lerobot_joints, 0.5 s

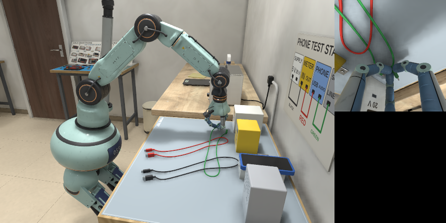R joints -5 31 90 12 48 -118, 528 86 23, 2 17 -98, -41 90 15, 4, tips 0 -5 133, 12 8 133, -9 4 132. Torso joints 214. Base. Camera 510 -870 489, -21 90 -38, 97 22 -2
{"j1.pos": -4.5, "j2.pos": 30.7, "j3.pos": 89.9, "j4.pos": 12.1, "j5.pos": 47.9, "j6.pos": -117.6, "grip.pos": 2, "thumb_x.pos": 0.0, "thumb_y.pos": -4.9, "thumb_z.pos": 133.0, "index_x.pos": 12.1, "index_y.pos": 7.5, "index_z.pos": 133.2, "middle_x.pos": -9.3, "middle_y.pos": 4.2, "middle_z.pos": 131.5, "t1.pos": 214.0, "forward.pos": 0.0, "left.pos": 0.0, "turn_left.pos": 0.0}

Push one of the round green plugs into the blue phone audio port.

{"j1.pos": -4.5, "j2.pos": 29.9, "j3.pos": 89.6, "j4.pos": 11.9, "j5.pos": 49.0, "j6.pos": -117.2, "grip.pos": 0, "thumb_x.pos": 0.0, "thumb_y.pos": -2.1, "thumb_z.pos": 130.9, "index_x.pos": 6.9, "index_y.pos": 3.5, "index_z.pos": 129.5, "middle_x.pos": -6.6, "middle_y.pos": 3.6, "middle_z.pos": 129.8, "t1.pos": 214.0, "forward.pos": 0.0, "left.pos": 0.0, "turn_left.pos": 0.0}
